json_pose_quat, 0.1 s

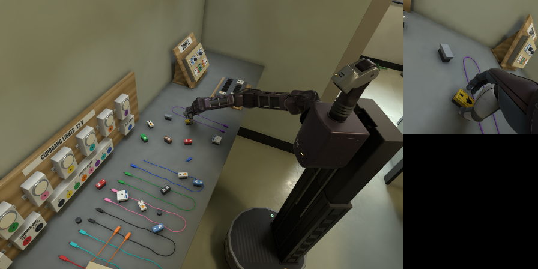R 556 -452 36, 0 0 -100, 34 -94 0, 36, tips 13 15 104, 20 64 105, 5 64 105, -8 34 55, -18 33 50. Base. Camera 617 679 1026, -9 -71 -70, -99 3 10
{"arm": {"position": [0.556, -0.452, 0.036], "rotation": [0.000, 0.985, 0.174, -0.001], "gripper": 0.036, "thumb": [0.013, 0.015, 0.104], "index": [0.020, 0.064, 0.105], "middle": [0.005, 0.064, 0.105], "ring": [-0.008, 0.034, 0.055], "little": [-0.018, 0.033, 0.050]}, "base": [0.000, 0.000, 0.000]}

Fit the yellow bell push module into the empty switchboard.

{"arm": {"position": [0.556, -0.452, 0.032], "rotation": [0.000, 0.985, 0.175, -0.001], "gripper": 0.014, "thumb": [0.013, 0.028, 0.105], "index": [0.020, 0.052, 0.105], "middle": [0.005, 0.051, 0.105], "ring": [-0.008, 0.034, 0.056]}}
